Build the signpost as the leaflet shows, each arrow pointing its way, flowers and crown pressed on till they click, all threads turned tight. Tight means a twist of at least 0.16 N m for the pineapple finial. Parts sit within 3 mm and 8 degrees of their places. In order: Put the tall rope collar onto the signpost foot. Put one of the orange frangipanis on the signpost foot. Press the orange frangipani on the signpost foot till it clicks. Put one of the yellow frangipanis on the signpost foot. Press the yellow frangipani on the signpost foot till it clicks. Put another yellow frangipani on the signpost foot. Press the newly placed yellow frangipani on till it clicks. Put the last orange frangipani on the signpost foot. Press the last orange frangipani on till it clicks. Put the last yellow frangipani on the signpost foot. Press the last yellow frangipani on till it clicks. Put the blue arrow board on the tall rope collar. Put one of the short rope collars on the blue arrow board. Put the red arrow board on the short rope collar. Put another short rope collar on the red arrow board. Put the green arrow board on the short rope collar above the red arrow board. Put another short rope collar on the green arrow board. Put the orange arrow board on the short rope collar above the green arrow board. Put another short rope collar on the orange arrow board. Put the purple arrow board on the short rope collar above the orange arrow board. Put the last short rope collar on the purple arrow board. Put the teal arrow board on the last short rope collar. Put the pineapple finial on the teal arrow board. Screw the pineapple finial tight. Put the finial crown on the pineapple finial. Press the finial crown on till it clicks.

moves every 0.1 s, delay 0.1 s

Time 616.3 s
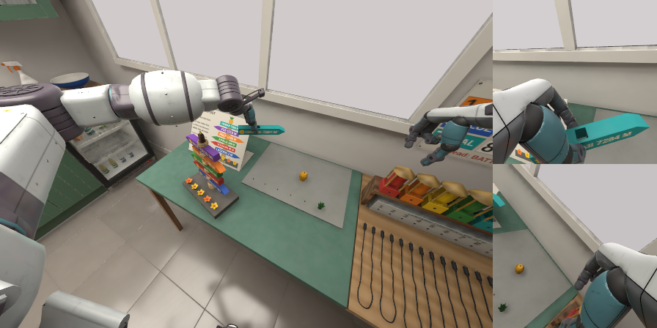C546 R624577340499600500509500600035t521520653i521596655m509554593e668534208 L504600407537593500500500400011t522463653i525420655m509445579e378545332 E512546

L453476493499520499500e457489467
L452478494499520499500e461492467
L451477495500519499500e465493468
L449480494499519499500e470496470
L449481494499519499500e474499472
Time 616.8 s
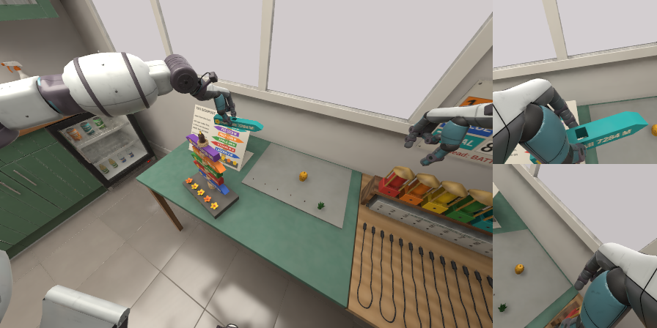C546 R624578340499600500509500600035t521520653i521596655m509554593e668534208 L481589403535593488468500405011t523463653i525420655m509445579e361541318 E512546

L450479494500519499500e479499475
L450482494499519500500e483500479
L452482494499518500500
L457484495499517500500
L467487496499513500500
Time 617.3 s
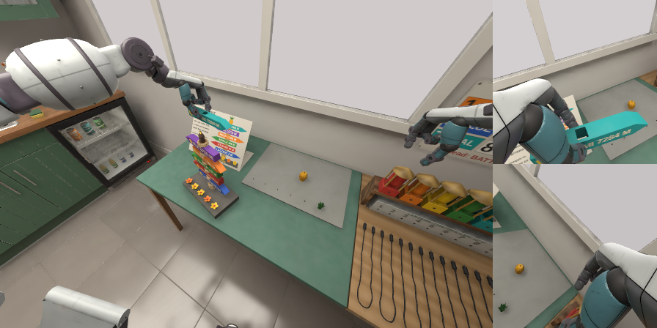C546 R624578340499600500509500600035t521520653i521596655m509554593e668534209 L452579399528593476436500423011t523463653i525420655m509445579e349541304 E512546

L478492497499509500500
L489496499
hold
hold
hold
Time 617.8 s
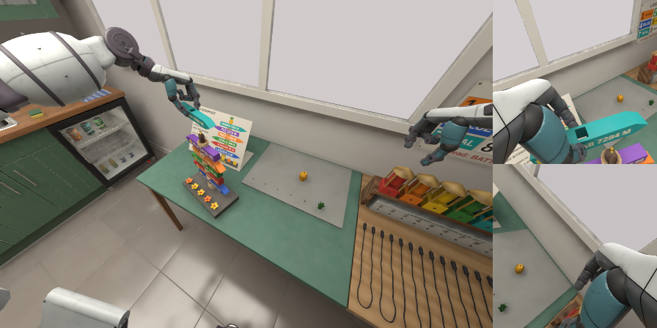C546 R624577340499600500509500600035t521520653i521596655m509554593e668534209 L446577398526593473430500429011t523463653i525420655m509445579e348542303 E512546

L503502494
L506505487
L510508479
L513510475
L512513478499500499500
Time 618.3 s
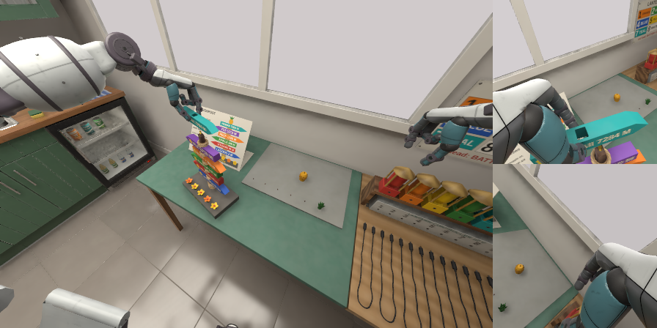C546 R624577340499600500509500600035t521520653i521596655m509554593e668534208 L449579392526593473430499429011t523463653i525420655m509445579e346542301 E512546

L507516485
L503517494e497500496
L501517499
L500515500
L500514500
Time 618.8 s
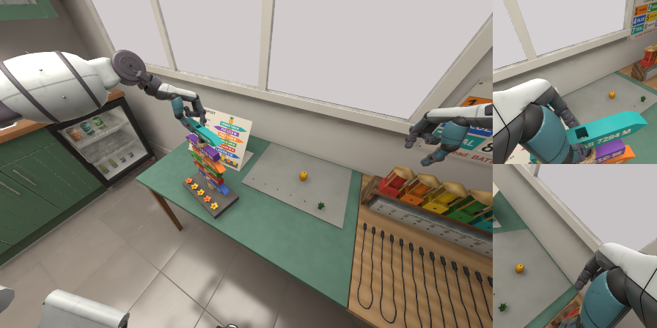C546 R624577340499600500509500600035t521520653i521596655m509554593e668534208 L452588386527592473430499429011t523463653i525420655m509445579e344543297 E512546

L500513500
L500512500
L500511500
L500510500
L500506500
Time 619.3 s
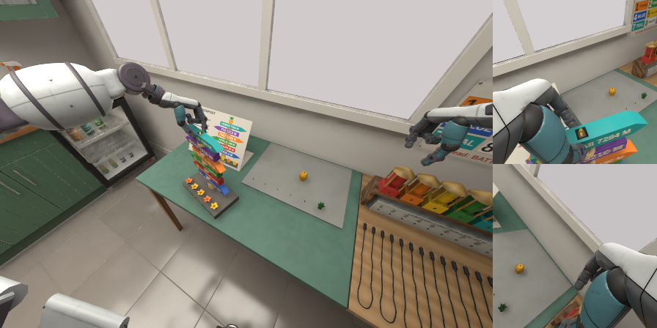C546 R624577340499600500509500600035t521520653i521596655m509554593e668534208 L452595386527592472430499429011t523463653i525420655m509445579e344545297 E512546

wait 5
L499501500
hold
hold
hold
Rt500499500i500502500
Rt500492502i502510502m499501514
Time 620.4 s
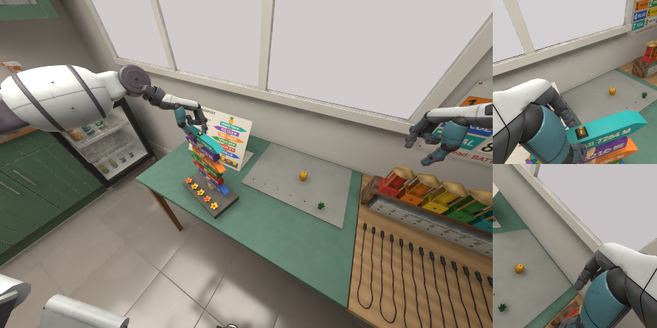C546 R624577340499600500509500600035t521520653i521596655m509554593e668534208 L452595386527592473430499429011t523463653i525420655m509445579e344545297 E512546

Rt500480501i505520501m498513538
Rt501475500i509527500m499548556
Rt501475497i507522498m501571545
Ri508514497m502553521
Rm502530502
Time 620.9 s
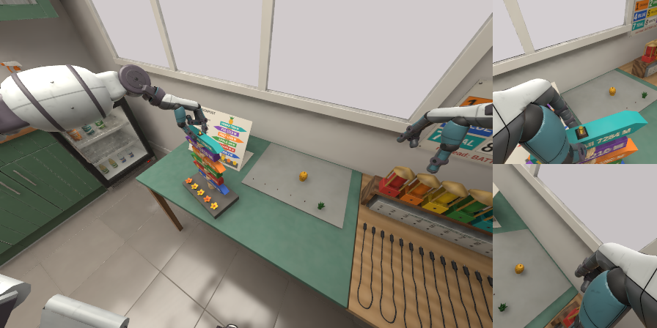C546 R624577340499600500509500600113t522489653i531627654m508617655e668534208 L452595386527592473430499429011t523463653i525420655m509445579e344545297 E512546

Rt500497499m501513499
hold
R499502501t500508501i500494501m500494500 Lt503482495i502518495
R497508505t500511501i500490501m500487500 L500500500t500496499i500504499
R494516511500501500500t499513501i500488501m500487500 L500499500t500501500i500499500
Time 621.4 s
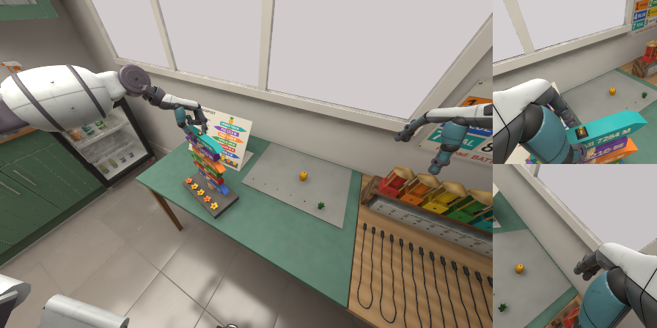C546 R624578340499600500509500600114t522491652i534626654m509625654e668534209 L452595386527592473430499429011t523463653i524419655m509445579e344545297 E512546

R490526518500502500500t499512500i500490500m500490500
R486533522500502500500t500511500i500490500m500491500 L499496502t500501500
R485539525500502500500t500511500i500490500m500490500e497497532 L497491504i500500499
R484541527501503500500t500511500i500489500m500489500 L492485507501499500500t501503500i500497500
R483541527501503500500t500511500i500489500m500489500 L485479509501498501500t500508500i499492500m500501505
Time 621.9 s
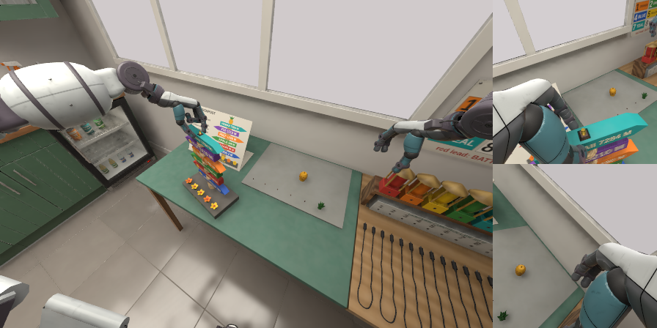C546 R617595352498600499512501599078t521509653i534609655m509607654e667534220 L451593387527592473430499429015t523466653i524417655m509445579e344545297 E512546

R483543527501503500500t500510500i500489500m500490500 L477477507501496502500t499508500i498493500m500502509
R483542527t500503500i500495500m500495500e492506539 L469480500503493503500i498496500m500502509
R483542527501502499500t500502500i500495500m500497500e490507540 L463488492504489504500t499502500m500500508
R483542527501503499500t500499500i500499500m500499500e489510540 L458492487504486506500m500499505
R482541527501503500500t500504500i500497500m500497500e487513540 L456494484504485507500t499500500m500500503
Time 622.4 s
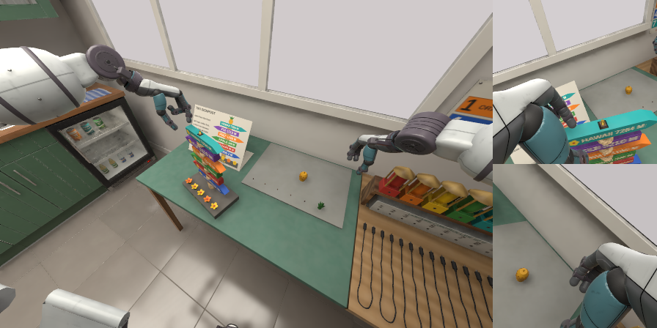C546 R608618367499600499517501599057t521519653i534596655m509596654e664537242 L435584388525595481441500419025t522474653i522410655m509447590e339542289 E512546

R483543527501503500500t500501500i500499500m500499500e486516539 L456497484504485507500m500499502
R484542528t500502500i500498500m500499500e484518538 L457495485504485508500
R484543528501502500500i499500500m500501500e483520537 L457495485503485508500
R483542528501503500500i500501500e481521536 L457495485503485508500
R483542528501503499500i500501500e479523535 L456496484502485509500
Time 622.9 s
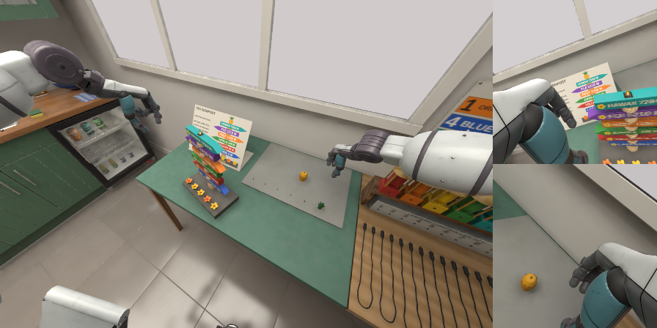C546 R599641382498600499522502598054t521521653i533595655m509595654e655545263 L410581380515599494467500406026t522474653i522410655m509446593e330541266 E512546

R484540527501503499500e477523533 L457495485502485508500
R485539525501503500500e478523530 L460496487501486508500
R487533523e480521525 L466496489501488507500
R490526517501501499500e484517518 L475498492500492506500
R494515512e489511511 L485498495500495504500
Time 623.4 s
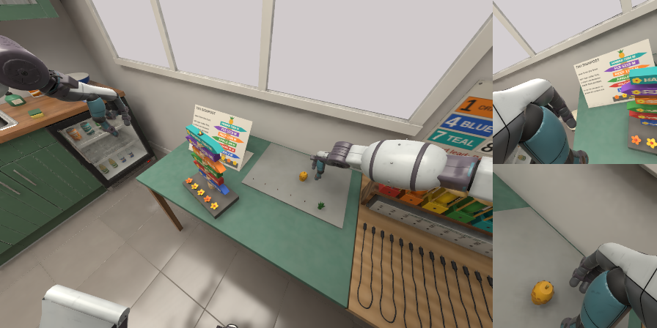C546 R591662395498600499526502597054t521521653i534596655m509595654e644557281 L388579373503600500492500400026t522474653i522410655m509445593e326541250 E512546

R497508506501501500500e495506505 L493500497
hold
hold
R501499500
hold
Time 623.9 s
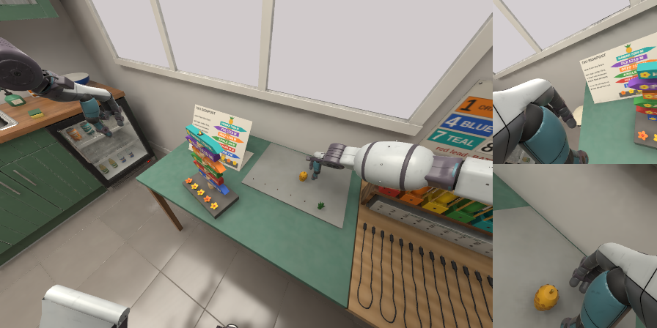C546 R590664397499600500527501596054t521521653i534596655m509595654e641560284 L385578372500600500495500400026t522474653i522410655m509445593e326541247 E512546

hold
R500501500
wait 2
R501500500
hold
R500500500
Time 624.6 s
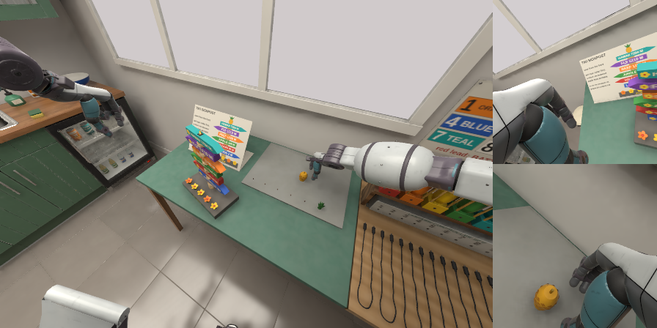C546 R590665397499600500527501596054t521521653i534596655m509595654e641560284 L385579372500600500495500400026t522474653i522410655m509445593e326541248 E512546

R495501501
R488503503
R480508506
R474513508e483509516
R478515507e484509514 L500500501
